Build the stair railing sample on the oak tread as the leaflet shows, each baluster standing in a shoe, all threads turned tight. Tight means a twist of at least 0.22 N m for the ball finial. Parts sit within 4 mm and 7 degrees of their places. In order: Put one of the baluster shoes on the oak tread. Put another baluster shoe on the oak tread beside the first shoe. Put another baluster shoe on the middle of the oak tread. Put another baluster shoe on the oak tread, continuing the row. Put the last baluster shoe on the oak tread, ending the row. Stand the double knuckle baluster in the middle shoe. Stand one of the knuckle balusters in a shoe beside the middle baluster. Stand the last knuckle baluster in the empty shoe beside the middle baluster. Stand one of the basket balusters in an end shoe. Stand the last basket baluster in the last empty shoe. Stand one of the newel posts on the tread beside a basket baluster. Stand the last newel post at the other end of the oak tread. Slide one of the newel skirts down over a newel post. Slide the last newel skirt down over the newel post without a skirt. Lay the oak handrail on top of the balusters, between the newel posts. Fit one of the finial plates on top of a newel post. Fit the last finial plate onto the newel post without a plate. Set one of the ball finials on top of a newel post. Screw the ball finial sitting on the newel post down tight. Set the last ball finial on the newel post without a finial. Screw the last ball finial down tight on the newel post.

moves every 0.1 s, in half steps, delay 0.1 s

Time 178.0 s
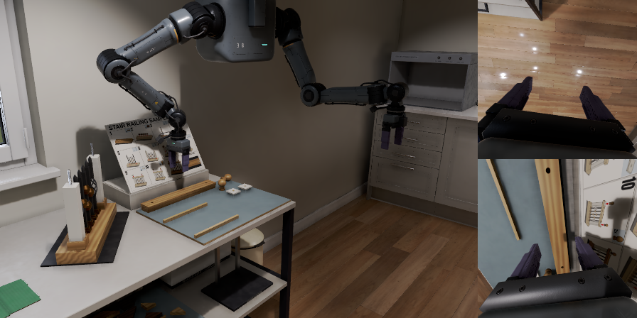C518 R438640658499600500424499565068e392528609 L654609640500600500575500566094e584565696

hold
hold
hold
R500524500
R500550500
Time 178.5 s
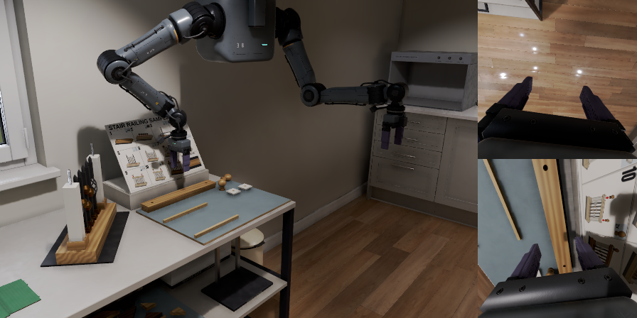C518 R439640659500600500426500567068e392529610 L654609640500600500575500566094e584565696

R502570499
R499582498
R498586501502500499500
R500584500
R500570500
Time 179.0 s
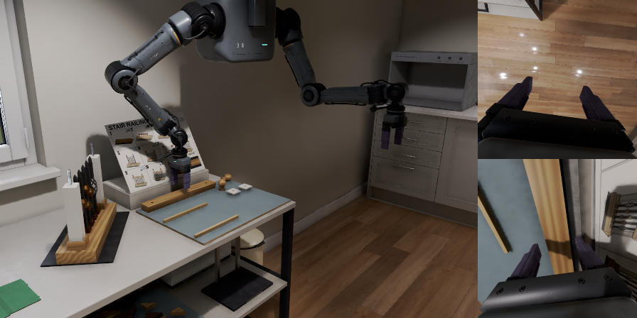C518 R438664659500600500426500567068e397541617 L654609640500600500575500566094e584565697

R500552500
R498528501
R500508500
hold
R499500498500500500474
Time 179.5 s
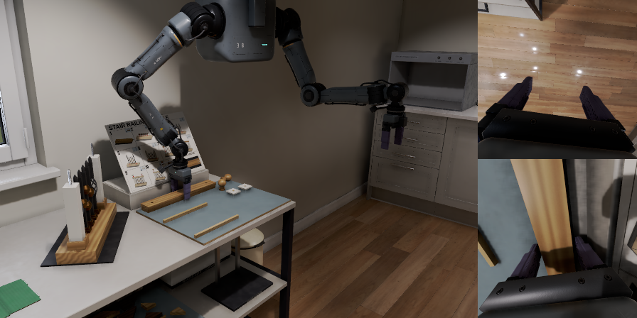C518 R439671659500600500426500567068e400545620 L654609640500600500575500566094e584565697

hold
hold
R500500500
hold
hold
hold
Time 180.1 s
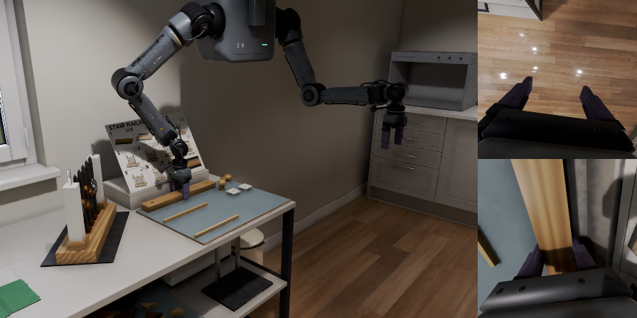C518 R438671659500600500426500567054e400545620 L654609640500600500575500566094e584565696

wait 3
R500476500
R499446498
R492418494500498500500
R483402484500494500500
R469408463500488500500
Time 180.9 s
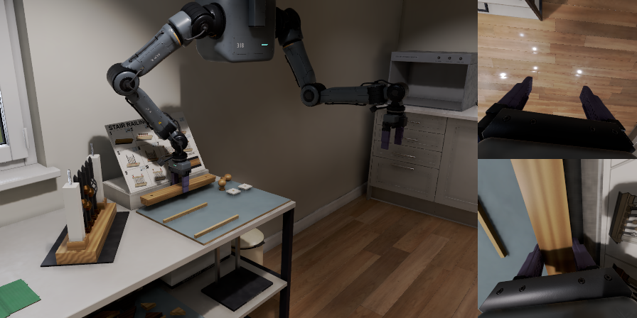C518 R438661658500600500426500567054e396539616 L654609640500600500575500566094e584565696

R454422442500484500500
R445430434499482498500
R443432432499480498500
R443434432498480501500
R444434430498480501500
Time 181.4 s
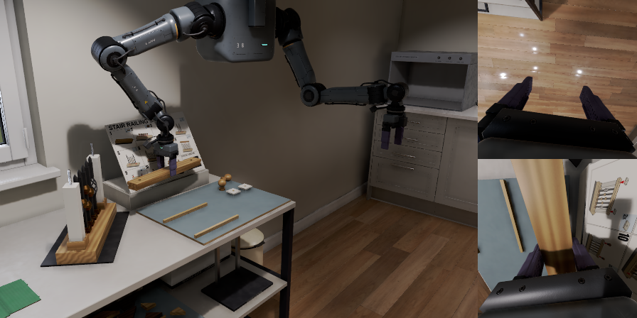C518 R424637641501600500415500553054e393510593 L654609640500600500575500566094e584565696

R442436431500480500500
R440438429500480500500
R440440429500480500500
R440442429500480500500
R439442427498480501500
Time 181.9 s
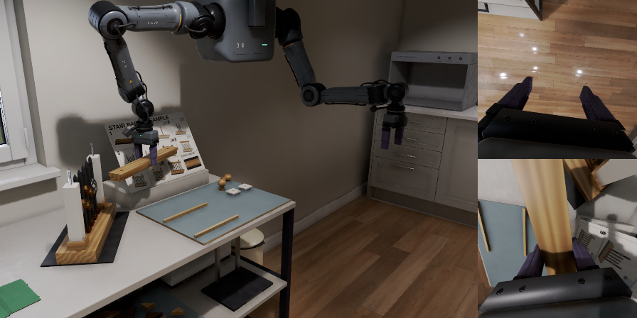C518 R410621624501600501407500538054e400489581 L654609640500600500575500566094e584565696

R439442425498478501500
R437444426500478500500
R436448424500478500500
R436450424499478502500
R436450424498478501500
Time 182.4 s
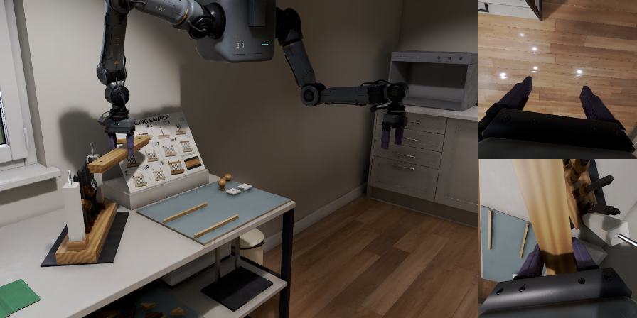C518 R393606604501600501402501518054e412471573 L654609640500600500575500566094e584565696

R434450424500478500500
R432452423500478500500
R435456420498478501500
R439464427498480501500
R458490451498486501500
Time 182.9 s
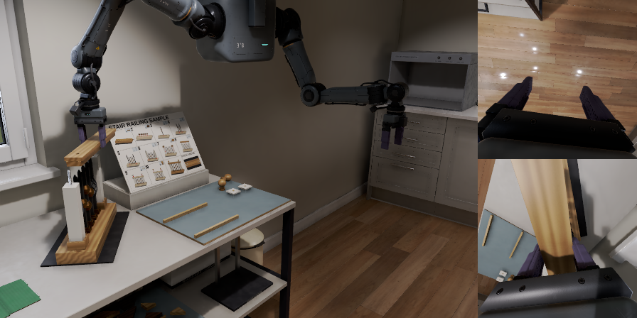C518 R373592581501600500400501494054e418463572 L654609640500600500575500566094e584565696

R479514477
R494520493500498500500
R497510497
hold
hold
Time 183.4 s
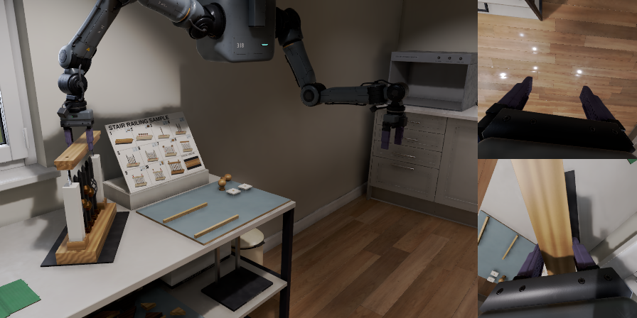C518 R369595576501600500401501489054e415466572 L654609640500600500575500566094e584565696

hold
R500502500501500502500
R500508500
R500510500
R498508501
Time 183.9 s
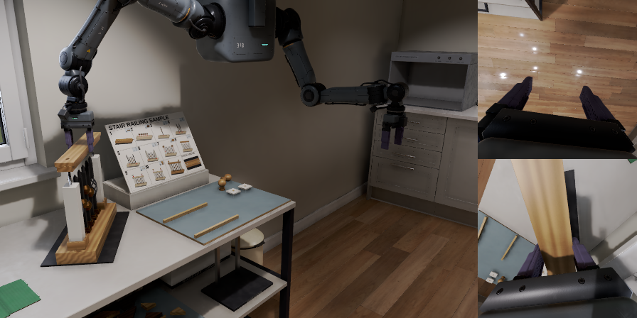C518 R369597576500600501401500489054e415467572 L654609640500600500575500566094e584565696

R498508499
R499510498
R500506500
hold
hold
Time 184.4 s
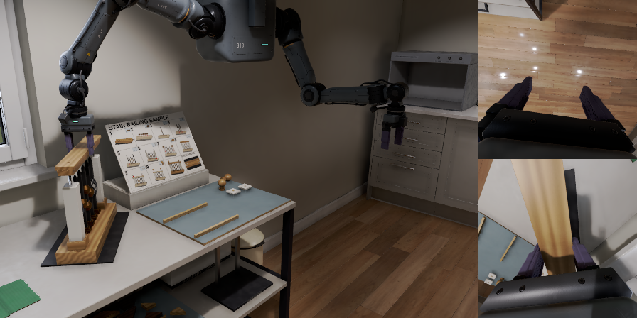C518 R368599576500600500401500489054e414468573 L654609640500600500575500566094e584565697

hold
R500516500
R499536498
R500544500
R500540500
R500526500
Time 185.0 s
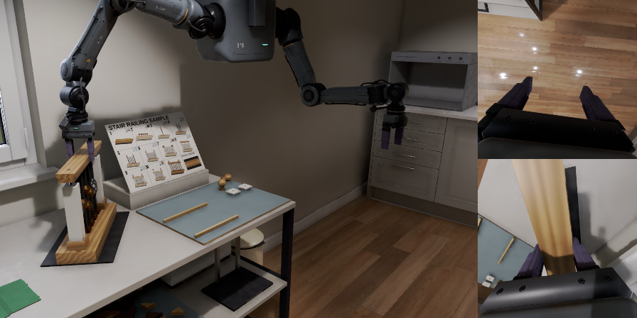C518 R368607576500600501401500489054e410474574 L654609640500600500575500566094e584565696

R499510498
R499502498498498501500
hold
hold
R500502500500500500510
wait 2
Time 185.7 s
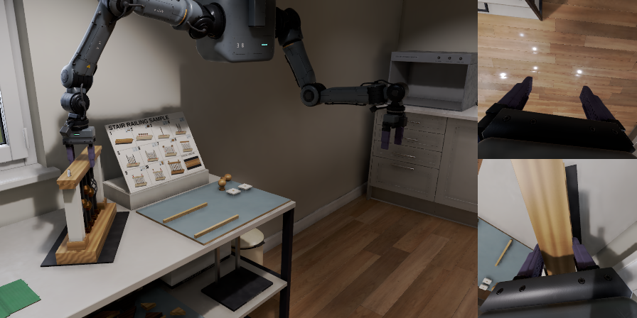C518 R368609576500600500401500489054e409475574 L654609640500600500575500566094e584565696

hold
hold
hold
R500496500
R500478500
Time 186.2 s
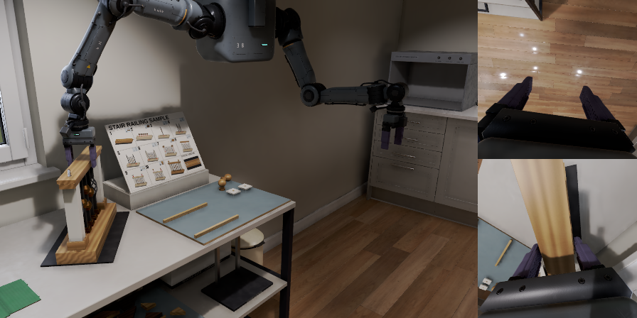C518 R368610576500600500401500489064e409475574 L654609640500600500575500566094e584565696

R500460500
R500454500
R500456500
R500472500500500500500
hold
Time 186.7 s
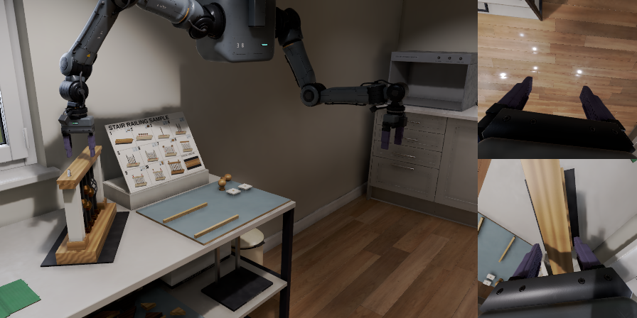C518 R368599576500600500401500489064e414468573 L654609640500600500575500566094e584565696

hold
hold
hold
R500490500e501492498 L500490500e500488500
R500474500e501476498 L500472500e500472500
R499460498e502460499 L501458498e500460500
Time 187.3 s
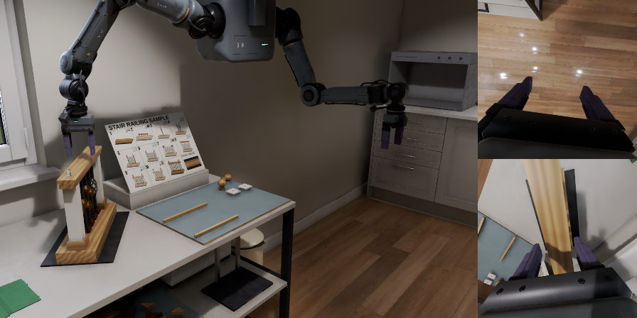C518 R368598576500600500401500489064e414467573 L654608640500600500575500566094e584565696

R500454500e502456499 L500454500e500458500
R501456502e502456499 L500458500e500458500
R500466500e498464501 L500468500e500462500
R500484500e496480501 L500484500e500478500
hold
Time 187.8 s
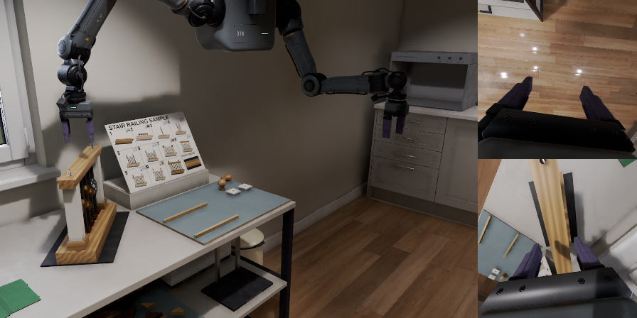C518 R368587576500600500401500489064e414456572 L654597640500600500575500566094e585553696

hold
hold
hold
R518506514500504500496
R541514528500508500500
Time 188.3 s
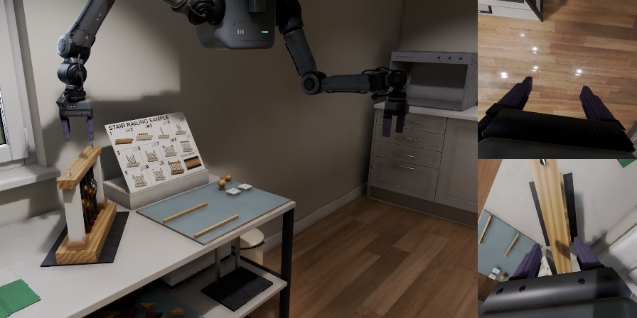C518 R369587576499600500401499489064e414456573 L654597640500600500575500566094e584553696

R559524542500510500500
R572528553500512500500
R578530560500516500500
R580532559500516500500
R578532560500514500500
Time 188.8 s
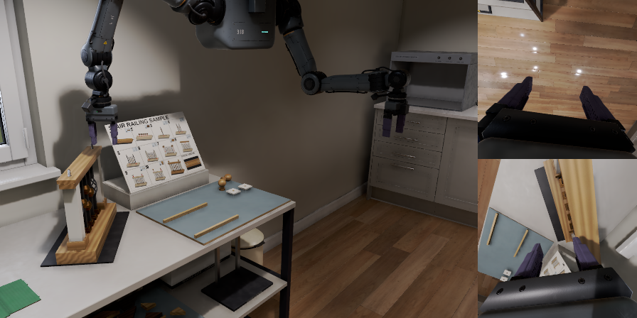C518 R387594590499600500400499501060e414455572 L654597640500600500575500566094e584553697

R580534559500514500500
R580536559500516500500
R578536560500516500500
R578536560500514500500
R578536558500514500500
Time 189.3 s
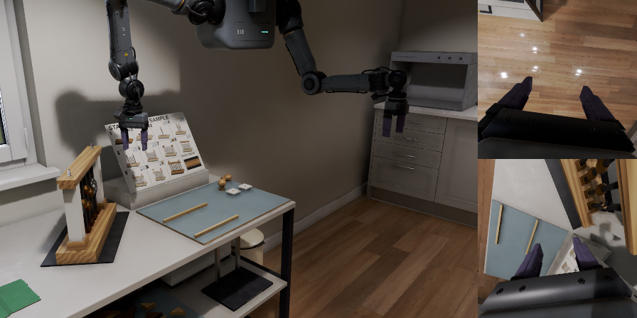C518 R411604607499600500401499517060e406466576 L654597640500600500575500566094e584553696

R578538558500516500500
R578540558500516500500
R578542560500514500500
R576542560502514499500
R578542558499516498500
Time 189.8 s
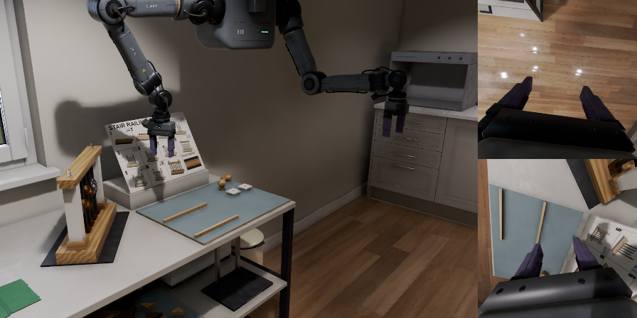C518 R430614622499600500404499529060e399482582 L654597640500600500575500566094e584553696

R577542556500516500500
R576544559500514500500
R575544557500514500500
R574544559500514500500e503598574
R577546556499514498500
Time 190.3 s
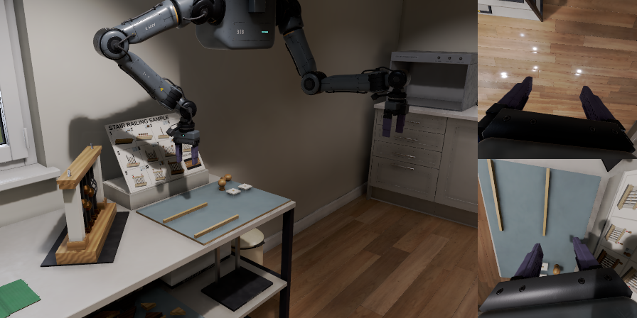C518 R451627638499600500410499543060e395510598 L654597640500600500575500566094e584553696

R575546557500514500500
R575546555500514500500
R575548555500514500500
R573550555500514500500
R573550557499514498500
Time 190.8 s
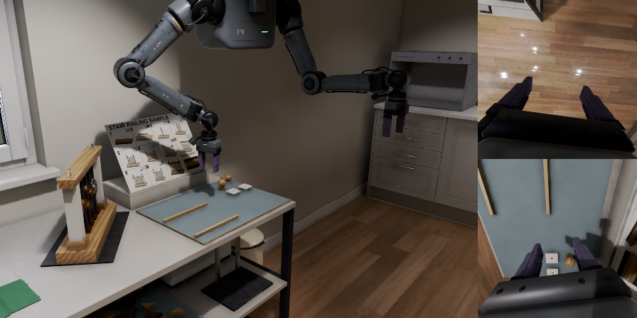C518 R472640653499600500416499555060e403535617 L654597640500600500575500566094e584553696

R573550555500514500500
R572548553500514500500
R569546550500514500500
R553536542500510500500
R537526530499508498500
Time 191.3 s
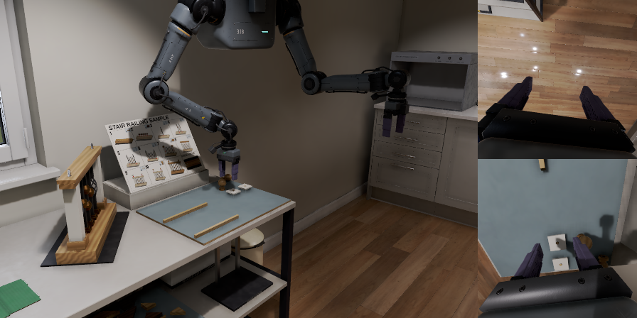C518 R492653668499600500424499565060e421552633 L654597640500600500575500566094e584553696

R521514515
R510506508500502500500
hold
R500502500
hold
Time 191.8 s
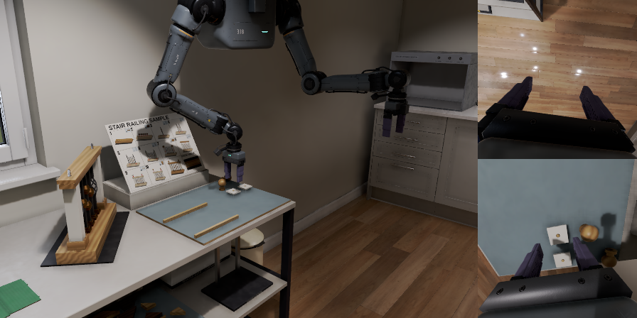C518 R496656671500600500426500567060e427555637 L654597640500600500575500566094e584553696

hold
R501514502
R499532502
R499546502
R498552501
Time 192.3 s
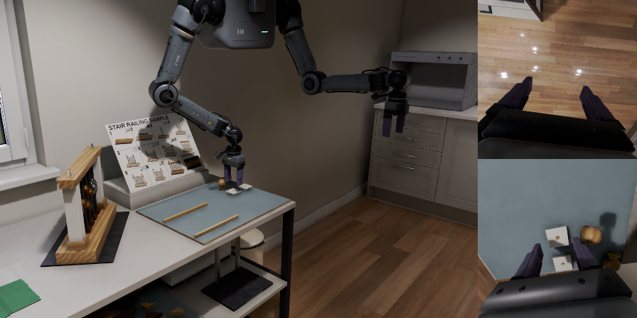C518 R496661671500600500426500567060e428556639 L654597640500600500575500566094e584553696

R500546500
R500534500
R500516500
hold
R500500500
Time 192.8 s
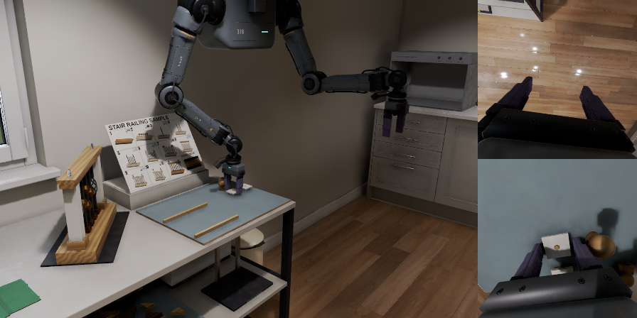C518 R495670671500600500426500567060e433557642 L654597640500600500575500566094e584553696

R500502500500500500476
hold
hold
hold
hold
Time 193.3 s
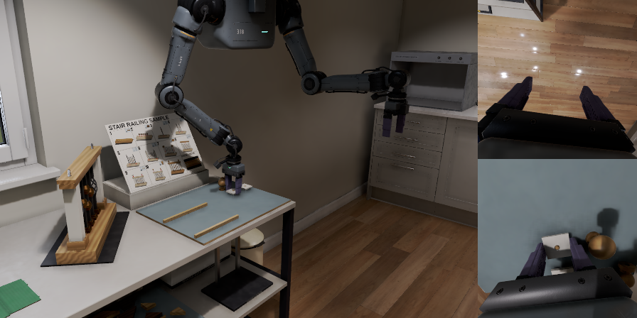C518 R495671671500600500426500567048e433557642 L654597640500600500575500566094e584553696

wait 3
R500476500
R499448498
R489426489500498500500
R477416477500496500500
R459426455500492500500
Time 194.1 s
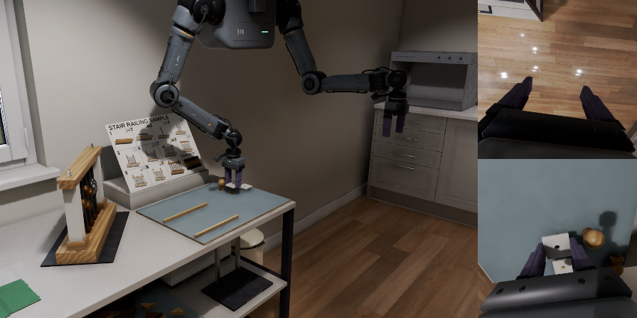C518 R494658670500600500425500567048e425554635 L654597640500600500575500566094e584553696

R444440438500488500500
R436448430500488500500
R435450428500488500500
R435452428500486500500
R435452428500486500500e437428457
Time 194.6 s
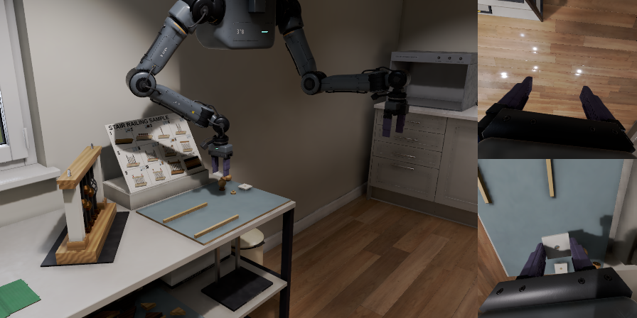C518 R480643655500600500420500560048e409542624 L654597640500600500575500566094e584553696

R435452428500488500500
R436452430501488502500
R435454428501486502500
R435454428500486500500
R433456429500488500500
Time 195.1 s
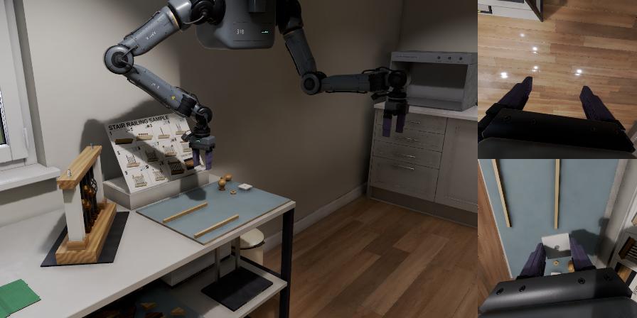C518 R461629633500600500412500547048e394515605 L654597640500600500575500566094e584553696

R435456428500488500500
R435456428500486500500
R435456428500486500500
R435458428500488500500
R433458429500488500500
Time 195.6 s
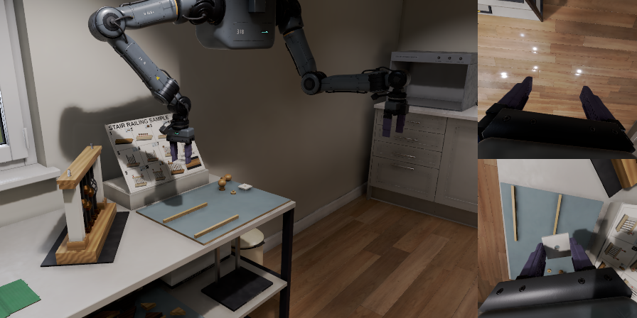C518 R443616613500600500407500536048e399485583 L654597640500600500575500566094e584553696

R433460427500486500500
R435460426500486500500
R435460428500488500500
R433460427500488500500
R432462425498486501500
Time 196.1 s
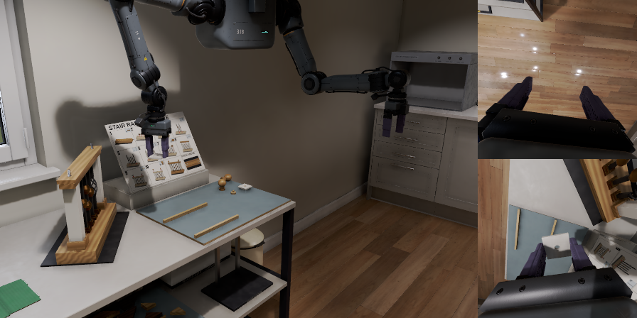C518 R426606596500600500403500526048e411465572 L654597640500600500575500566094e584553696

R432462425498486501500
R433464427500486500500
R433464427500486500500
R431464427501486502500e524476496
R431466427501488502500e519486495
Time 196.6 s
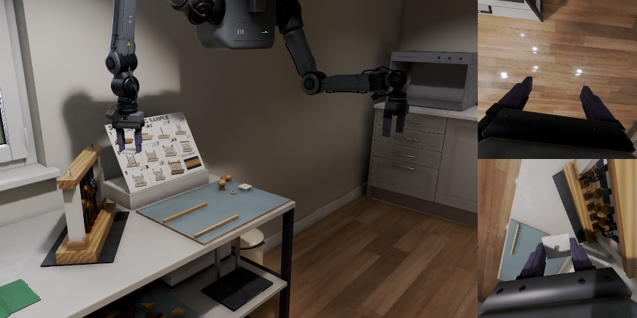C518 R408596575500600500401500512048e420451570 L654597640500600500575500566094e584553696

R432466425500488500500
R432466425500486500500
R430468425498486501500
R433468427498486501500
R433468427500486500500
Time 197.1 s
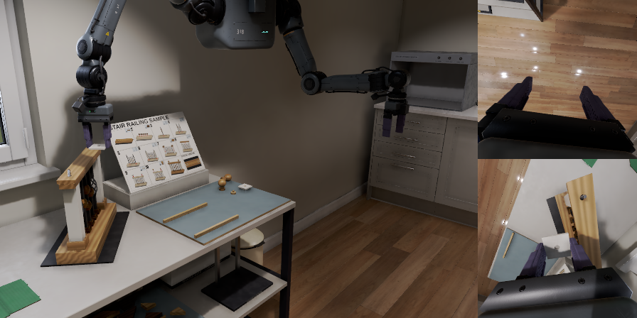C518 R389586555500600500400500500048e422449570 L654597640500600500575500566094e584553696

R436472430500488500500
R451488447500492500500
R470502466498494501500
R485506483
R492502492
